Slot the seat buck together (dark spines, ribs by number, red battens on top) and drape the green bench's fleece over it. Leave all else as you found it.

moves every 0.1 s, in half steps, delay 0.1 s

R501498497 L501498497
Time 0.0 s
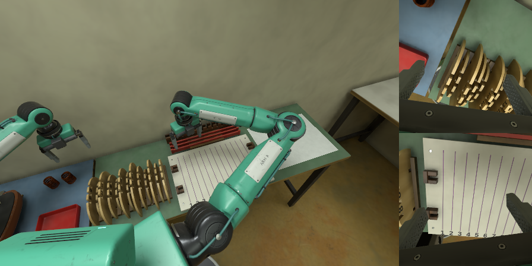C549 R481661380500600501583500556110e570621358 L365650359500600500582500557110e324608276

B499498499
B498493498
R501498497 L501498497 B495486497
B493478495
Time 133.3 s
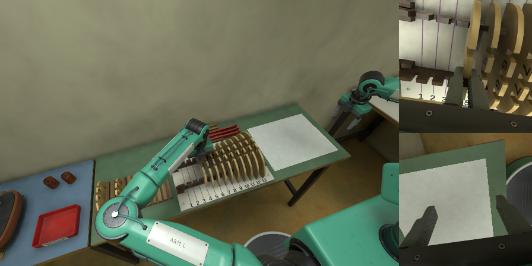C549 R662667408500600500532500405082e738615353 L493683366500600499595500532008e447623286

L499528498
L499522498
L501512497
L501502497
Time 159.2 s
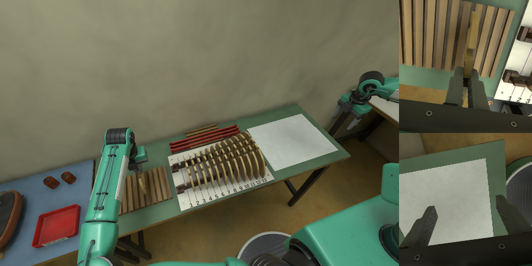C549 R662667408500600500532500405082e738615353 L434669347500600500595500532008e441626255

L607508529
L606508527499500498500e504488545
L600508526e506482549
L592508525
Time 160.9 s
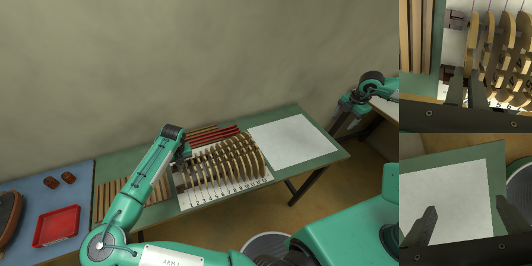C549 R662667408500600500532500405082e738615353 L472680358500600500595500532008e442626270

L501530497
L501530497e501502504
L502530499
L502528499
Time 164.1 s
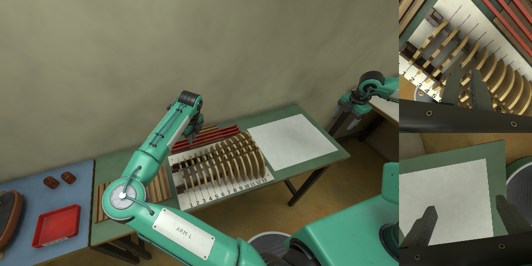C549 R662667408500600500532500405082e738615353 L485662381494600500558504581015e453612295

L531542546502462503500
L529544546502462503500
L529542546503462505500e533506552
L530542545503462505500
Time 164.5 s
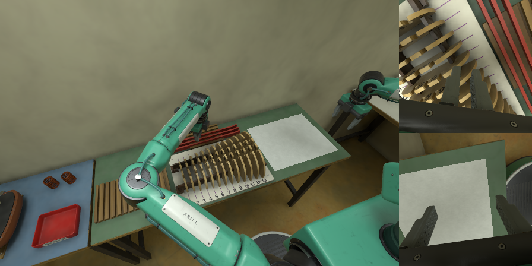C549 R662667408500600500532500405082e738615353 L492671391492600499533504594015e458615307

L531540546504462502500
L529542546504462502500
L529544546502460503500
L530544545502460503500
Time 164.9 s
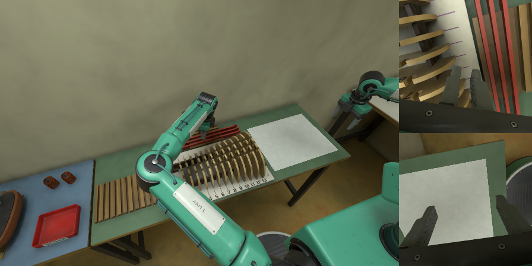C549 R662667408500600500532500405082e738615353 L498681401490599498506503600015e466617318

L529540543502464503500
L524536539502468503500e545516545
L520534533502472503500
L514534524502478503500
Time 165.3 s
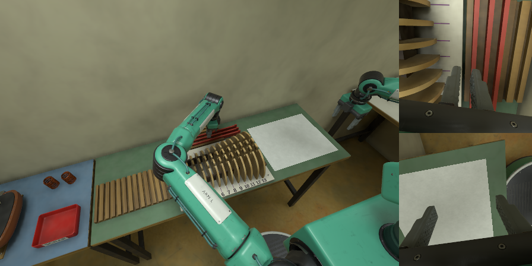C549 R662667408500600500532500405082e738615353 L503688410488599496482502598015e475621328

L507534514501486502500
L501530504
L496522498502498499500
L498510497
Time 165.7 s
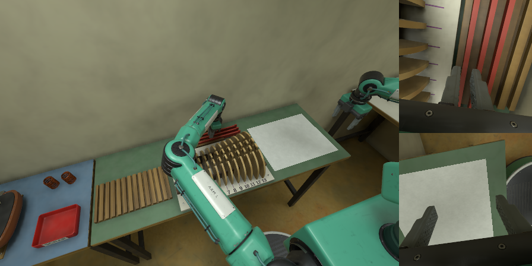C549 R662667408500600500532500405082e738615353 L506697415487599494468501595015e479625333

hold
L501498497
hold
L498502497
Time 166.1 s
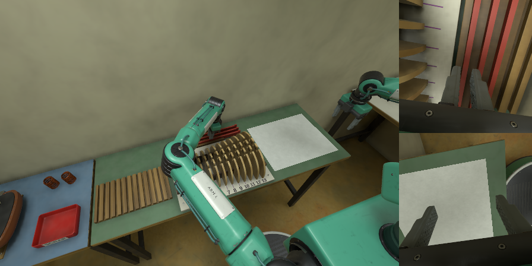C549 R662667408500600500532500405082e738615353 L506698415488599495468501595015e479626332

L495510496
L494518495
L492524496
L493526497
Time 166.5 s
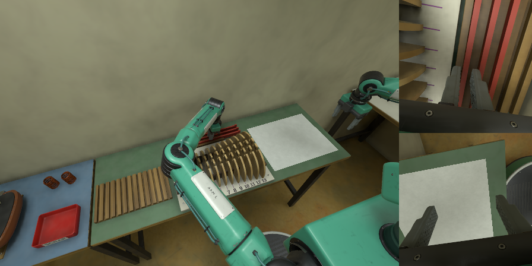C549 R662667408500600500532500405082e738615353 L505700415488599495468501595015e478627332

L495522496
L498514497
hold
hold
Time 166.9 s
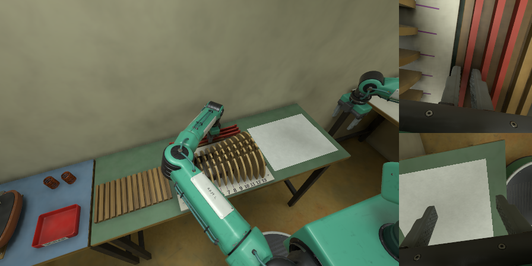C549 R662667408500600500532500405082e738615353 L504705414488599495468501595015e478630332

L499498498500500500492
hold
hold
hold
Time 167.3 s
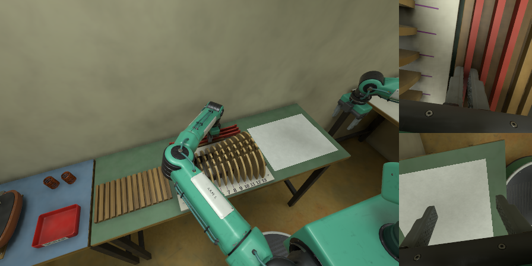C549 R662667408500600500532500405082e738615353 L504705414487599495468501595007e478630332

L499496496
L499484496502500499497
L499468498e503480501
L499440498
L499416498
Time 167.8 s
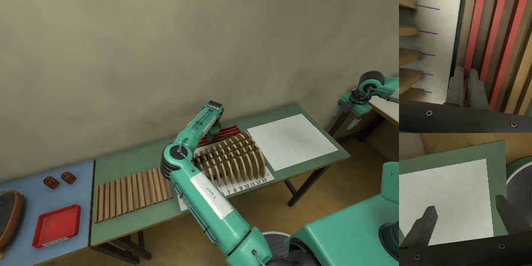C549 R662668408500600500532500405082e738615353 L504704414488599495468501595007e478628332

L499398496
L499390496e507452496
L502388489e506446491
L506394477e502446484
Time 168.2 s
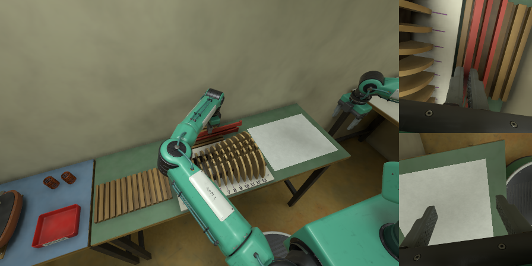C549 R662667408500600500532500405082e738615353 L504683414488599496468500595007e477618330

L513406452501500497500
L521422430502500496500
L526448410503500493500
L528470399502500492500
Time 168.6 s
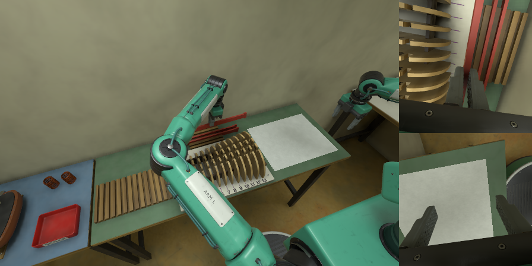C549 R663668408500600500532500405082e738615353 L507664406489599497468500595007e474608323

L532486394502500492500e452490440
L534492393502500492500e457492440
L532498398502498492500e460500445
L530502405500498493500e466502450
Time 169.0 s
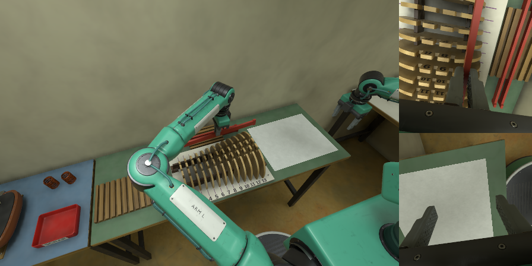C549 R662667408500600500532500405082e738615353 L514659385494600499468499595007e464605310

L523510427501500494500
L516520446499500496500
L510530462499500496500
L508536473
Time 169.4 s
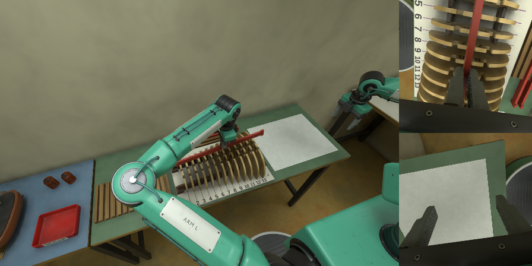C549 R662667408500600500532500405082e738615353 L519661370498600500468500595007e458606301

L505540479
L504540488
L502538492
L499530496
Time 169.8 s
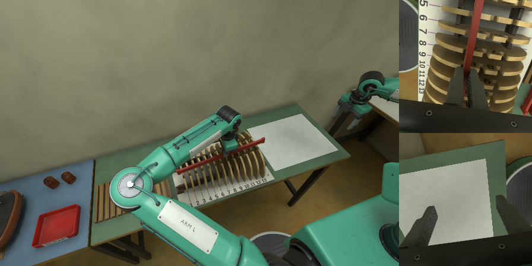C549 R662667408500600500532500405082e738615353 L521670366499600500468500595007e456610300

L499518496
hold
L499498498502500499500
L499498498
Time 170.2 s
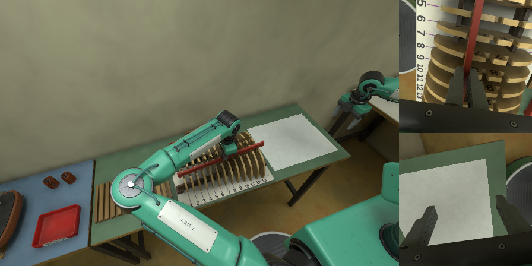C549 R662667408500600500532500405082e738615353 L521674365499600499468500595007e455612300

hold
hold
hold
L502510499
L502522499497500499500
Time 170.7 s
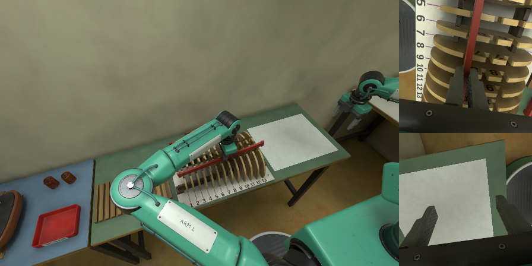C549 R662667408500600500532500405082e738615353 L521674365500600500468500595007e455612300

L501530497
L499532498
L501530497e502506506
L501526497e501506504
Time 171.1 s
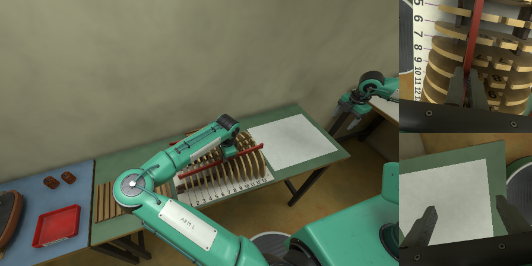C549 R662667408500600500532500405082e738615353 L521680366500600499468501595007e455615301

L501514497
hold
hold
hold
L499500498500500500508
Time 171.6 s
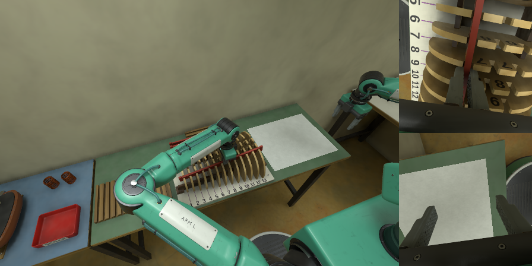C549 R662667408500600500532500405082e738615353 L521683366500600499468501595007e455616302

hold
hold
hold
L498490497
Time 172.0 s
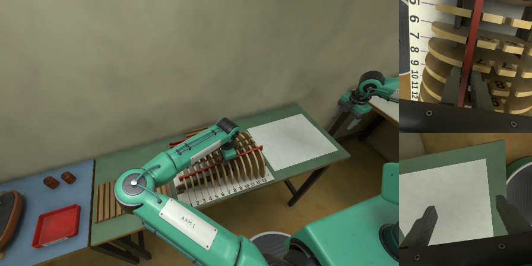C549 R662667408500600500532500405082e738615353 L521684366500600499468501595015e455616302

L498476497
L499450498
L501422497
L501400497
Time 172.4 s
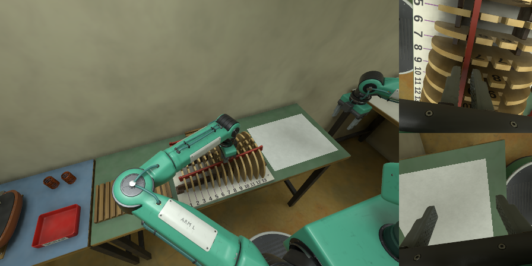C549 R662667408500600500532500405082e738615353 L521677366500600499468501595015e455614301

L501388497e510450490
L498384501
L497384509
L488418532499500503500
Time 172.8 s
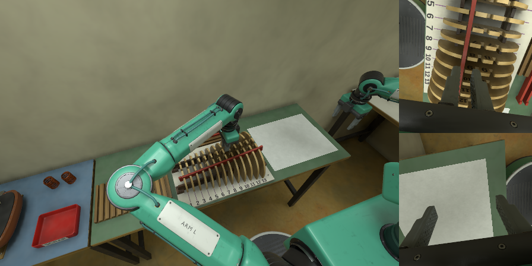C549 R662667408500600500532500405082e738615353 L521654366500600499468501595015e457604299

L479472565499498506500
L472528584497500507500e530510555
L472562587499500506500e528522556
L473578578499500506500e524530554
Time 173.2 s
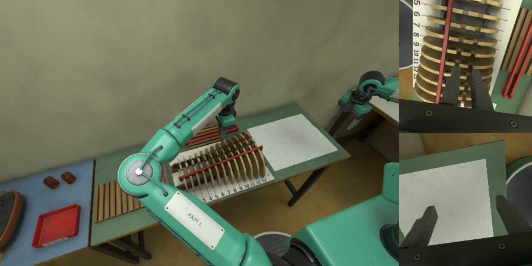C549 R662668408500600500532500405082e738615353 L516650380497600497468502595015e462602305

L474582576499500506500e525536555
L474584576502500506500e529540557
L473586578502500506500e532546558
L475586580502500506500e538546559
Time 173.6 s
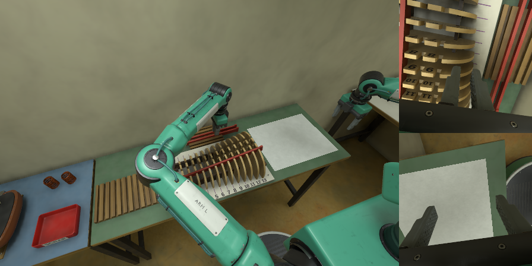C549 R662667408500600500532500405082e738615353 L512665394494600496467501594015e467608316

L473584578499500506500e543546560
L476582575499500506500e547550558
L476578572502500506500e548548552
L479570558
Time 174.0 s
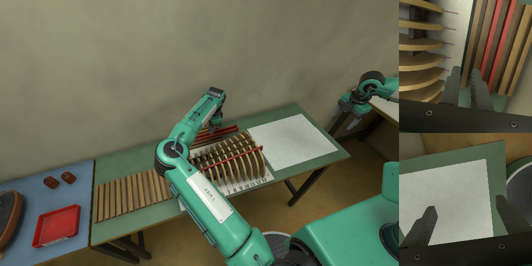C549 R662668408500600500532500405082e738615353 L506684412490599495467502594015e476617328

L484554540502502503500
L489544522
L491538508501500502500
L494528499
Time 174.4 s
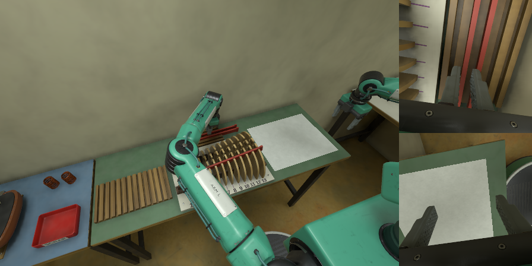C549 R662667408500600500532500405082e738615353 L503695420488599495468501595015e482625335

hold
L499502498
hold
hold
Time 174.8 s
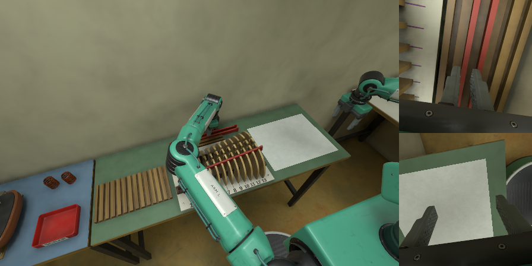C549 R662667408500600500532500405082e738615353 L503698421487599496468500595015e482627335

L499506496
L499514496
L499524496
L498528497
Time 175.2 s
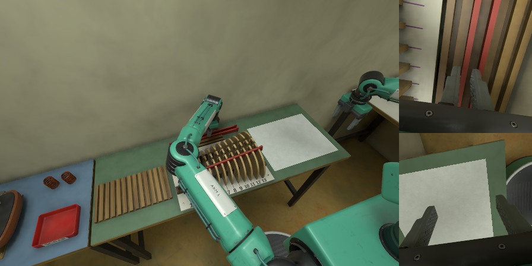C549 R662667408500600500532500405082e738615353 L503700420487599496468500595015e482628335

L497526495
L495520496
hold
hold
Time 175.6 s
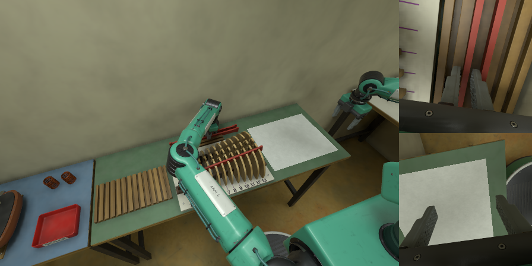C549 R662667408500600500532500405082e738615353 L502705420487599495468500595015e482631335

hold
L501498497500502500492
hold
hold
hold
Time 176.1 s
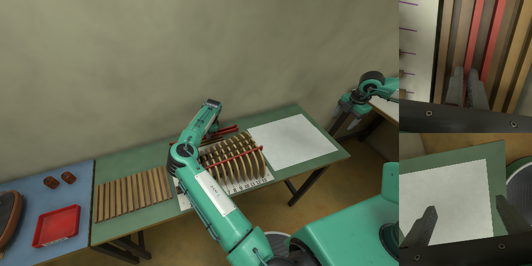C549 R662667408500600500532500405082e738615353 L502705420487599495468500595007e482631335

L499490498
L499476498500500500497e507484503
L499452498500500500505
L501424497
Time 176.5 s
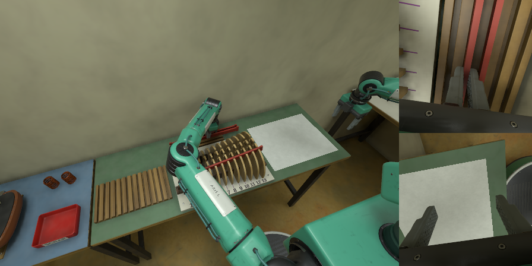C549 R662667408500600500532500405082e738615353 L502704420487599495468500595007e482630335

L499402496
L500390493
L502388482e498446487
L510392464501500497500e488442475
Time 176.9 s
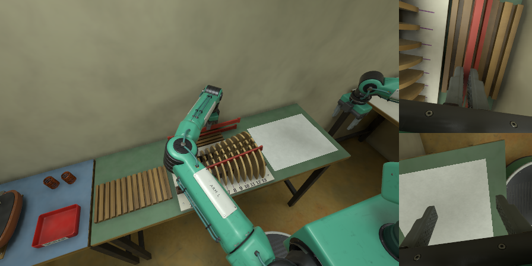C549 R662667408500600500532500405082e738615353 L503682420487599496468500595007e481621334

L516406441501500494500e469448458
L523428419502498492500
L528450406502498492500
L533468395502500492500
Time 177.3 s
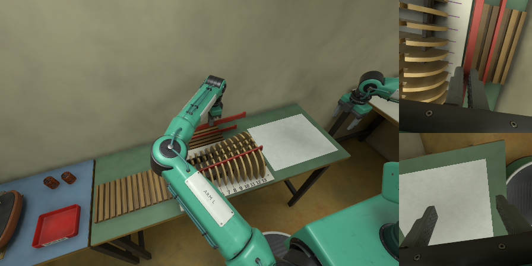C549 R663667408500600500532500405082e738615353 L506666409490599497468500595007e475610325

L534478393502500492500e451486439
L534482393502500492500e456486438
L530492405500500493500
L524504425500500493500
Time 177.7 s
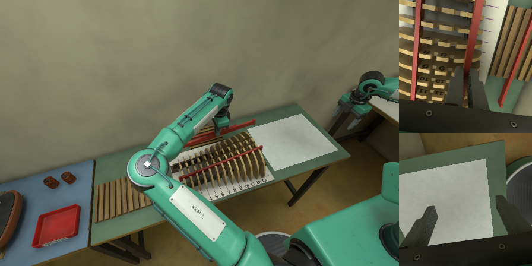C549 R662667408500600500532500405082e738615353 L514660386496600499468499595007e464606311

L516518446
L510528462499500496500
L508538473
L505542482
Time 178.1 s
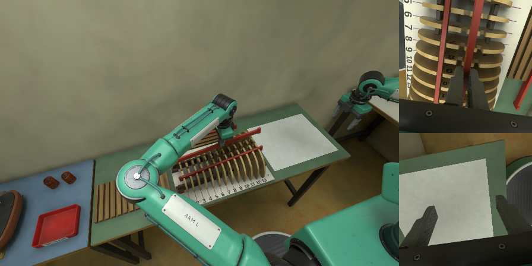C549 R662667408500600500532500405082e738615353 L517664376499600499468500595007e459608304

L504542488
L501536494
L501524497
hold
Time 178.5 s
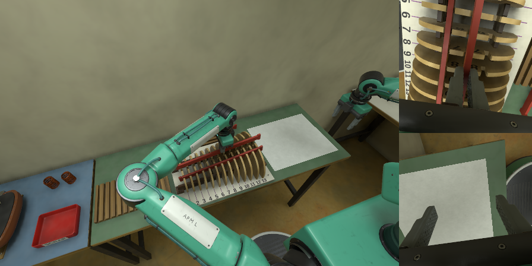C549 R662667408500600500532500405082e738615353 L518673374500600499468501595007e457612304

L499500498
hold
hold
L499506498502500499500
L501516497e498506501
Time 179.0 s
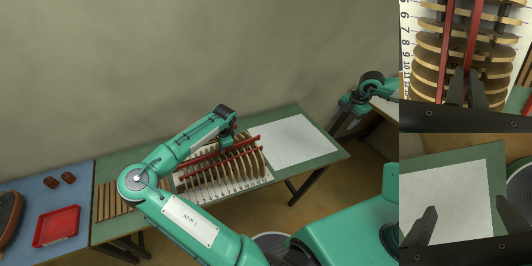C549 R662667408500600500532500405082e738615353 L518674374500600499468501595007e457613304

L499522496502498499500e498506501
L499524496e499508503
L499526498e502510506
L499526498
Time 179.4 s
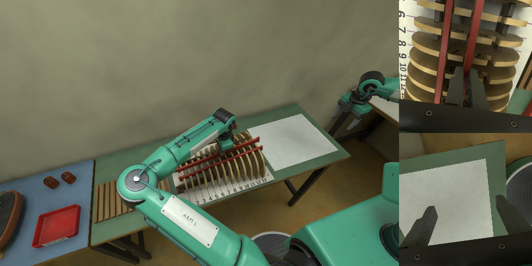C549 R662667408500600500532500405082e738615353 L518679374500600500467500594007e457614304

L499522498
L501518497
L501510497
hold
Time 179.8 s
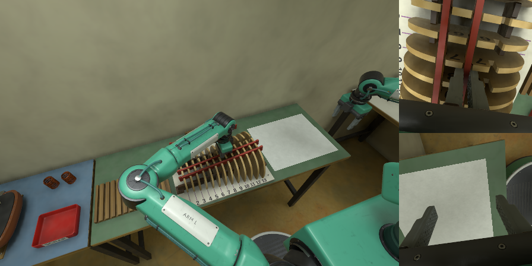C549 R662667408500600500532500405082e738615353 L518683374500600500467500594007e457616305

hold
hold
hold
L498502497499500498510
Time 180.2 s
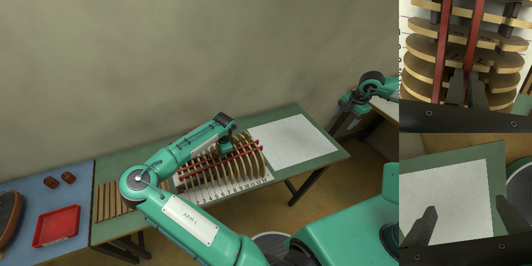C549 R662667408500600500532500405082e738615353 L518683374500600500467500594007e457616305

L498502497499500498507
L499500498
L501486497
L501472497
